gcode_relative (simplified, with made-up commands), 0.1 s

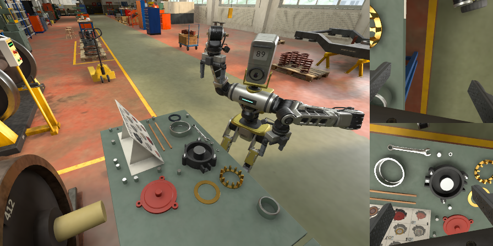R 389 -109 455, 0 0 -100, 0 100 0, 110. L 361 270 165, -1 0 -100, -88 47 0, 110. Base. Camera 1117 364 774, -61 -55 -58, -67 74 0

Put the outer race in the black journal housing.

M100 (base) 23.5 -0.7 -2.0
